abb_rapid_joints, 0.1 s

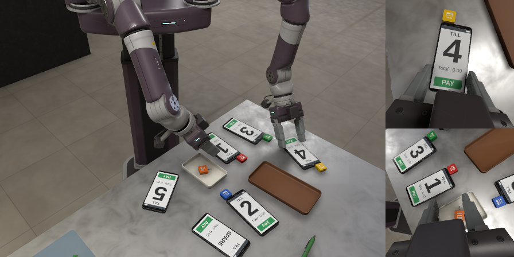R joints -24 90 -10 60 -127 -49 58, 498 155 941, -18 58 -79, 96 29 -1, 46. L joints 41 77 9 99 -22 -40 -3, 435 442 868, 56 16 -81, 27 -96 0, 67. Torso joints 888. Camera 1180 5 1592, -76 11 -65, 13 99 1
T_ROB_R: MoveAbsJ [-24.0,89.7,-9.8,60.1,-126.8,-49.0,57.8], vmax, fine, tool0;
T_ROB_R: g_MoveTo 45.8;
T_ROB_L: MoveAbsJ [41.0,76.9,8.8,98.8,-22.4,-39.7,-3.5], vmax, fine, tool0;
T_ROB_L: g_MoveTo 67.2;
Set_torso [887.5];

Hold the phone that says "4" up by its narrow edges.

T_ROB_R: MoveAbsJ [-24.2,89.8,-9.9,59.8,-127.2,-49.4,58.0], vmax, fine, tool0;
T_ROB_L: MoveAbsJ [41.0,75.9,8.9,99.7,-22.5,-39.6,-3.3], vmax, fine, tool0;
T_ROB_L: g_MoveTo 55.2;
